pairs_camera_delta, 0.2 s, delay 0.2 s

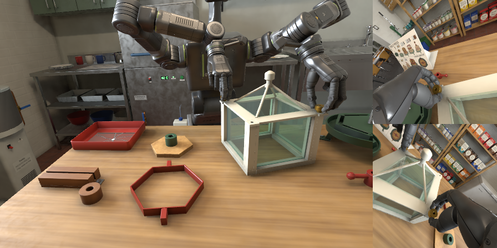R 131 -99 755, 7 92 39, 8 39 -92, 18, tips 14 30 124, 24 63 125, 7 63 125, -10 43 56, -22 42 51. L 371 -51 601, 7 92 40, -48 -32 81, 19, tips 17 -30 124, 24 -64 126, 5 -63 125, -10 -43 56, -22 -42 50. Base. Camera 399, -7 -92 -39

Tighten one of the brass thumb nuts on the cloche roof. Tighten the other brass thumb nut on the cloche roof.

R: position x=+1 y=+0 z=+0 rotation rx=+1.0 ry=+12.8 rz=+5.4 grip=-15 thumb thumb_x=+7 thumb_y=+28 thumb_z=-11 index index_x=-3 index_y=-15 index_z=-5 middle middle_x=-1 middle_y=-12 middle_z=-5 ring ring_x=+0 ring_y=-1 ring_z=+0 little little_x=+1 little_y=-1 little_z=+0 | L: position x=+1 y=+1 z=+0 rotation rx=+0.1 ry=+0.0 rz=-0.1 grip=+6 thumb thumb_x=+0 thumb_y=+2 thumb_z=+0 index index_x=+0 index_y=-4 index_z=+0 middle middle_x=+0 middle_y=-4 middle_z=+0 ring ring_x=-1 ring_y=+0 ring_z=+0 little little_x=+1 little_y=+1 little_z=+1 | base forward=+0 left=+0 turn_left=+0.0
